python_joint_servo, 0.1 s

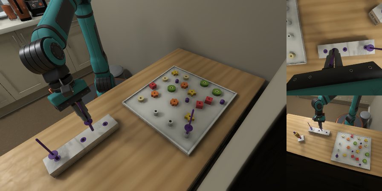R joints 33 -6 107 16 64 131, 584 -278 138, 34 7 -94, 19 -98 0, 5. Camera 974 -306 540, -58 42 -70, 63 77 -6
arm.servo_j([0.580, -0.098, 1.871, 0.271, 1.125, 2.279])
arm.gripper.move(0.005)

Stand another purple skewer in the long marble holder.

arm.servo_j([0.602, -0.096, 1.869, 0.270, 1.131, 2.260])
arm.gripper.move(0.000)
